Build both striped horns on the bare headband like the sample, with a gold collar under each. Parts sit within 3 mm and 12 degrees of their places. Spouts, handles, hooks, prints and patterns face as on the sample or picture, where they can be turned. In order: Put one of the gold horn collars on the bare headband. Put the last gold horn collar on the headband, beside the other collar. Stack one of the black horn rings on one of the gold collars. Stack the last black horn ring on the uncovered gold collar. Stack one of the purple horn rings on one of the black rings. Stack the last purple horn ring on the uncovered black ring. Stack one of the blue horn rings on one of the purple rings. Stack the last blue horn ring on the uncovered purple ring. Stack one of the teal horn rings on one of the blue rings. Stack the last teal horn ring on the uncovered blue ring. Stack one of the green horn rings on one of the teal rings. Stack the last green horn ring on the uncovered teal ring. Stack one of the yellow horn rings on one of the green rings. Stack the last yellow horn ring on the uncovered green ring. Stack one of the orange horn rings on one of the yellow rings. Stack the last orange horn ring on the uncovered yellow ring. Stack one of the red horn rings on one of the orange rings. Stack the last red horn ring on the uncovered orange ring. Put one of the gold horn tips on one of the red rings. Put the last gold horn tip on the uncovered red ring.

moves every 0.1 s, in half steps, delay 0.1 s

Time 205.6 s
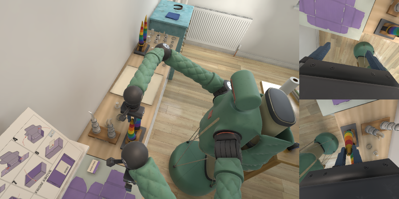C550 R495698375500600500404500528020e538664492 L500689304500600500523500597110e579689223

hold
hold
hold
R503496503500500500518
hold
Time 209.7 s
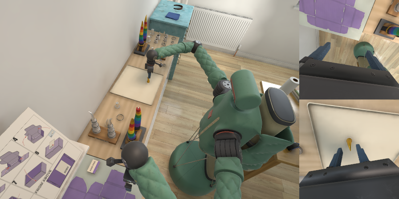C550 R523754528500600500502500400042e629715595 L500689304500600500523500597110e579691223

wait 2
R503498499
R501498498
hold
R500498500
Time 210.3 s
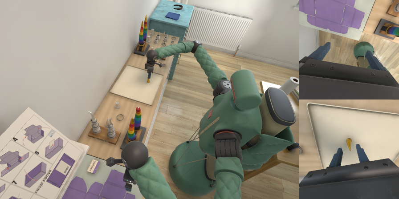C550 R523754528500600500502500400042e629715595 L500689304500600500523500597110e579691223

hold
hold
R502512501500496500500
R504528501500494500500
R503546503
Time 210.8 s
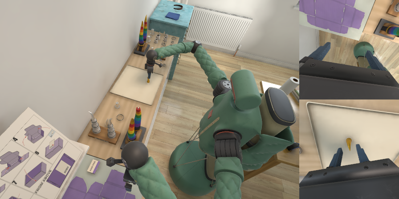C550 R522755528500600500503500400042e628715595 L500689304500600500523500597110e579691223

R501556503500498500500
R502554501
R502546501
R502530501
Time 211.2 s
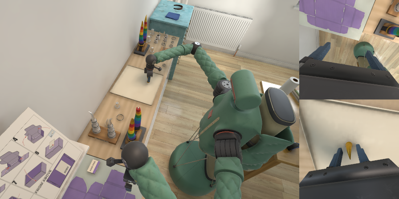C550 R523766528500600500505500400042e629719595 L500689304500600500523500597110e579691223

R502518501500500500460
R502506501499500502460
R502502501499500502460
R502498501500500500476
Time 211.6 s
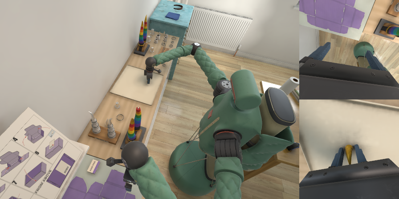C550 R523771528500600500505500400024e629721595 L500689304500600500523500597110e579691223

R502496501
R501480496e490488498
R500460489
R495438460
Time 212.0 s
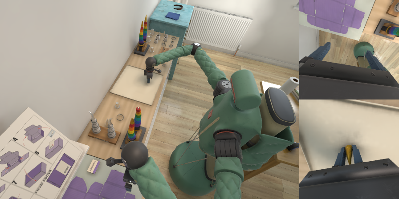C550 R523770528500600500505500400022e629720595 L500689304500600500523500597110e579691223

R493430431500506500500
R487424406500520500500
R487428395498532499500
R486426386500546500500e403470463
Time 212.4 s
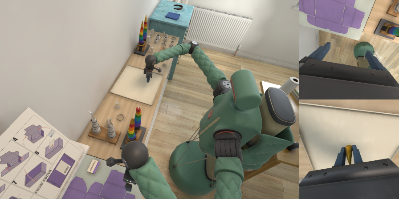C550 R520757515500600500499500400022e619716592 L500689304500600500523500597110e579691223

R488430387500554500500e401462456
R487430389500558500500
R488432392498558499500
R487434389497560501500
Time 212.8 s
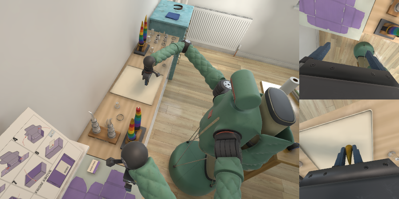C550 R517742491500600501462501407022e599708584 L500689304500600500523500597110e579691223

R487432389499560502500e407450433
R487430389500558500500e409446427
R486430391500558500500e415444423
R487430389497560501500e419446418
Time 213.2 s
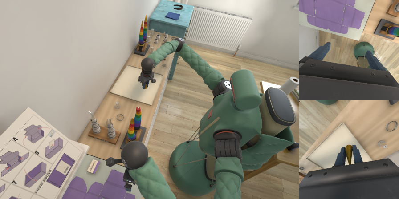C550 R513728467500600501427501432022e580698571 L500689304500600500523500597110e579691223

R487430389499560502500e425440413
R487432389499560502500e431438409
R486434391500558500500e438438407
R488432392498558499500e444438403
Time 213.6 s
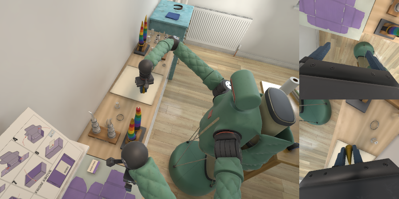C550 R509714443500600501405500470022e564684553 L500689304500600500523500597110e579690223

R487430389499558502500e449436399
R487434393499554502500e456438397
R487436395499548502500
R490444405499534502500
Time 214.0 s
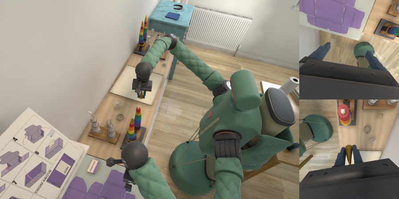C550 R505698416501600501401500515022e552665528 L500689304500600500523500597110e578690223

R492458421499518502500
R493476442498508499500
R496494463
R500508483
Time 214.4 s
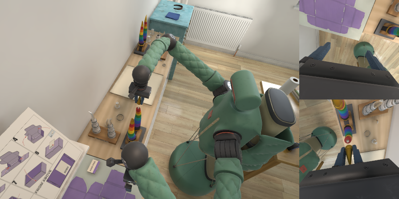C550 R502691402500600501404500528022e548661517 L500689304500600500523500597110e578690223

R504514495499500502500
R504510501
hold
hold
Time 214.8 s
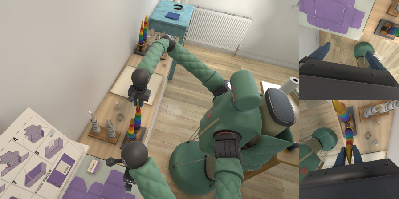C550 R502694399500600500404500528022e547662515 L500689304500600500523500597110e578690223

hold
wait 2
R503496503
R505496504
hold
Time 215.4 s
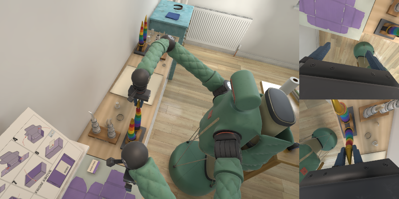C550 R502694399500600500404500528022e547662515 L500689304500600500523500597110e578690223

hold
hold
R502504501
R502510501
R502512501
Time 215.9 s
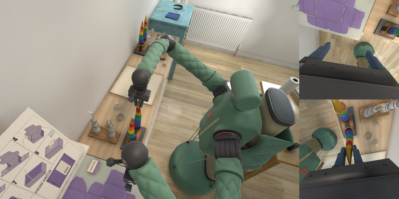C550 R502695399500600500404500528022e547662515 L500689304500600500523500597110e578690223

R502512501
R502514501
R503514503
R503514503
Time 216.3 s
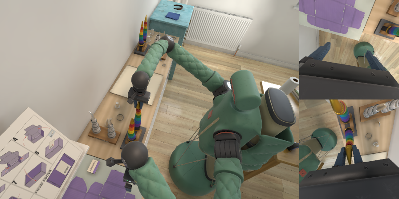C550 R502698399500600500404500528022e546664516 L500689304500600500523500597110e578690223

R504516501
R502514501
R502508501
R502502501e496500492
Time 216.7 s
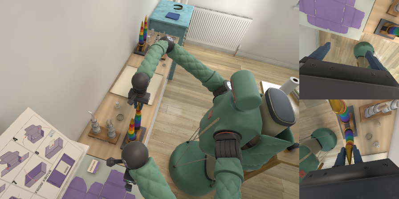C550 R502700399500600500404500528022e546665516 L500689304500600500523500597110e578690223

R504496501
hold
hold
hold
R503496503500500500527
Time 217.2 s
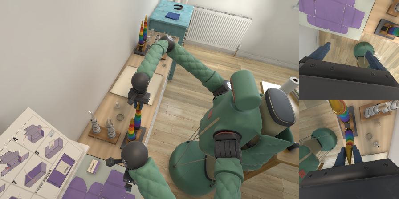C550 R502700399500600500404500528022e547664516 L500689304500600500523500597110e578690223

hold
hold
hold
R502488501
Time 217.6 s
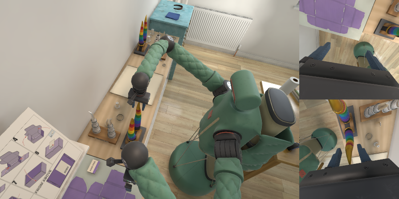C550 R502699399500600500404500528049e547664516 L500689304500600500523500597110e578690223

R502472501
R504448501
R504426501
R506418502500500500540
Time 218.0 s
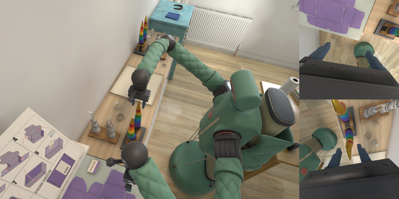C550 R502692399500600500404500528049e547661515 L500689304500600500523500597110e578690223

R512426502500500500540e513462481
R536444507500500500540e532442494
R568458512500500500538e540444514
R595472515
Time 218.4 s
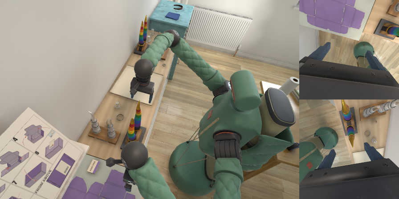C550 R507678400500600500404500528089e553651514 L500689304500600500523500597110e578690223

R605486517
R597496514
R581498512
R561498509
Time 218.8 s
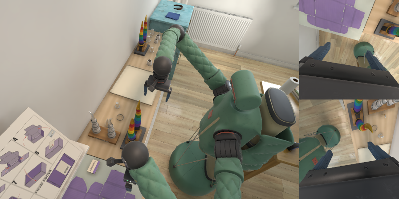C550 R527676402500600500404500528110e560645521 L500689304500600500523500597110e578690223

R540498506e507496505
R524498504
hold
hold
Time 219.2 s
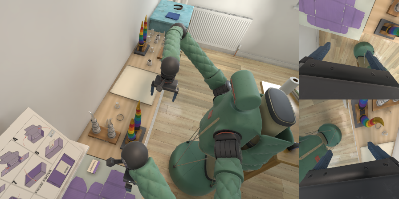C550 R534676403500600500404500528110e563643524 L500689304500600500523500597110e578690223

hold
hold
hold
hold
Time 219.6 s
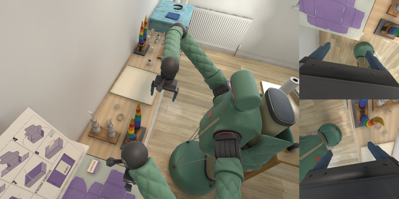C550 R534676403501600500404501528110e563643524 L500689304500600500523500597110e578690223

hold
hold
hold
hold
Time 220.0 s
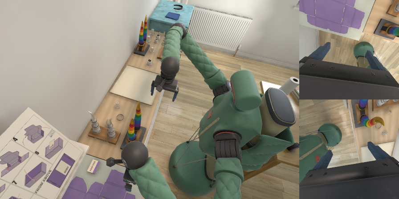C550 R534676403501600500404500528110e563643524 L500689304500600500523500597110e578690223

done
